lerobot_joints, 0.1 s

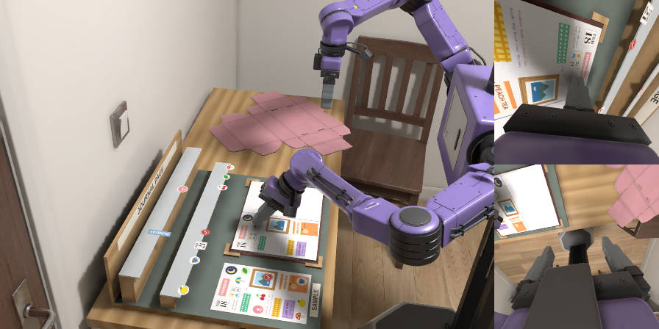R joints 143 24 58 95 106 100 -156, 459 -80 285, 0 0 -100, 0 -100 0, 94. L joints 82 52 88 106 31 78 130, 598 207 56, 55 1 -84, 84 0 55, 0. Torso joints 725. Base. Camera 455 1256 919, 14 -82 -55, -98 -18 2
{"right_j1.pos": 143.1, "right_j2.pos": 23.9, "right_j3.pos": 57.8, "right_j4.pos": 95.5, "right_j5.pos": 105.8, "right_j6.pos": 100.4, "right_j7.pos": -156.4, "right_grip.pos": 100, "left_j1.pos": 81.7, "left_j2.pos": 52.5, "left_j3.pos": 88.4, "left_j4.pos": 106.5, "left_j5.pos": 31.2, "left_j6.pos": 78.3, "left_j7.pos": 130.3, "left_grip.pos": 0, "t1.pos": 724.8, "forward.pos": 0.0, "left.pos": 0.0, "turn_left.pos": 0.0}

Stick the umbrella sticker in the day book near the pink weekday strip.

{"right_j1.pos": 143.0, "right_j2.pos": 23.9, "right_j3.pos": 57.8, "right_j4.pos": 95.3, "right_j5.pos": 105.8, "right_j6.pos": 100.4, "right_j7.pos": -156.5, "right_grip.pos": 100, "left_j1.pos": 84.5, "left_j2.pos": 47.7, "left_j3.pos": 88.1, "left_j4.pos": 97.6, "left_j5.pos": 43.4, "left_j6.pos": 85.2, "left_j7.pos": 119.2, "left_grip.pos": 16, "t1.pos": 724.8, "forward.pos": 0.0, "left.pos": 0.0, "turn_left.pos": 0.0}
